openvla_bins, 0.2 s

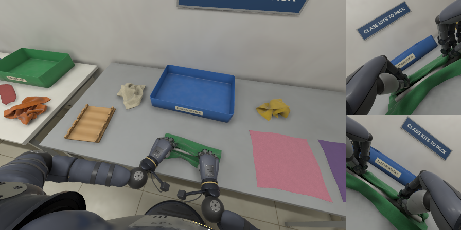R 125 182 635, 1 -8 100, 11 -99 -8, 0, tips 15 41 123, 21 50 125, 5 47 126, -12 47 122, -28 49 109. L 3 146 664, 41 4 91, -38 91 13, 0, tips 17 -45 125, 22 -52 126, 4 -50 127, -12 -47 122, -28 -49 109. Base. Head 10 52. Camera 642, 0 -61 -79

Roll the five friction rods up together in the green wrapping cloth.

128 128 128 128 128 128 0 128 128 128 128 128 128 128 128 128 128 128 128 128 128 128 128 128 128 128 128 128 0 128 128 128 128 128 128 128 128 128 128 128 128 128 128 128 128 128 128 128 128
